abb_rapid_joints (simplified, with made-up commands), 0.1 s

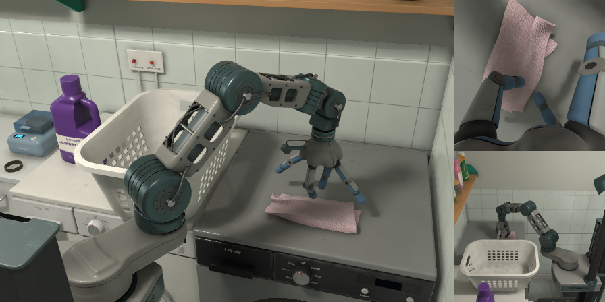R joints 31 9 40 78 0 63 -21, 554 -381 53, -2 1 -100, 94 -33 -2, 31, tips 0 -25 157, 124 0 138, 0 25 157, -124 0 138. Torso joints 579. Camera -529 -493 811, 81 28 -51, 31 -95 -3
MoveAbsJ [30.8,9.1,40.0,78.2,0.2,63.1,-20.7], v10, fine, tool0;
g_MoveTo 30.7;
Set_thumb [0.0,-24.7,157.1];
Set_index [123.8,0.0,138.1];
Set_middle [0.0,25.0,157.4];
Set_ring [-124.2,0.0,138.0];
Set_torso [578.6];

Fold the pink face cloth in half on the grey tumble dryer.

MoveAbsJ [34.5,9.5,45.0,69.5,0.7,67.2,-22.2], v400, fine, tool0;
g_MoveTo 31.4;
Set_thumb [0.0,-24.9,157.2];
Set_index [123.9,0.0,138.0];
Set_middle [0.0,24.9,157.4];
Set_ring [-124.6,0.0,138.0];
